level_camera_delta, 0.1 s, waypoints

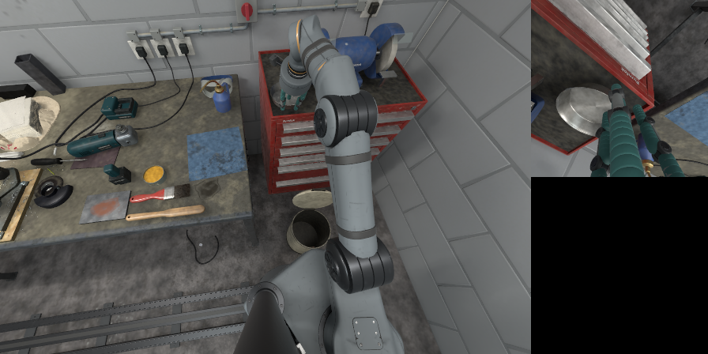R 93 526 585, 0 94 35, 1 35 -94, 43. Base. Camera 1549, 0 89 45, 100 0 0

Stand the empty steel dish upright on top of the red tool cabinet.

R501452423499501501562 B500500500
